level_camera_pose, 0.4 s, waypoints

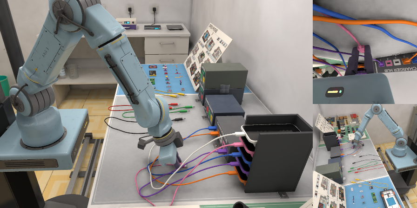R 67 517 564, 42 91 -5, 12 0 99, 14. Base. Camera 532, 0 48 87, 100 0 0
R517629391542591495512500599014 B500500500

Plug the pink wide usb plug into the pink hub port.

R515626396542591495511500599000
